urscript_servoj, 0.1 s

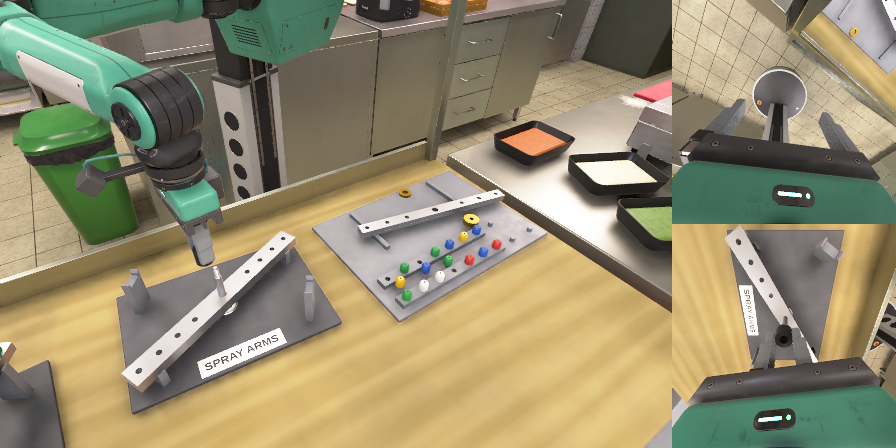R joints 87 93 -91 94 -90 85 -71, 441 -666 157, 1 0 -100, -95 31 -1, 24. L joints 110 24 -80 123 -66 94 -79, 370 26 353, 1 0 -100, 0 -100 0, 110. Torso joints 713. Base. Camera 823 -899 549, -42 64 -65, 83 56 1
servoj([1.5185, 1.6297, -1.5870, 1.6465, -1.5710, 1.4903, -1.2399]) # right
rq_move(200) # right
servoj([1.9176, 0.4170, -1.3987, 2.1416, -1.1437, 1.6492, -1.3717]) # left
rq_move(0) # left
set_torso([0.713])
set_base([0.000, 0.000, 0.0000])

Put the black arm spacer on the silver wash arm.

servoj([1.5136, 1.6272, -1.5905, 1.6502, -1.5719, 1.4819, -1.2337]) # right
rq_move(255) # right
set_base([0.000, 0.000, 0.0001])
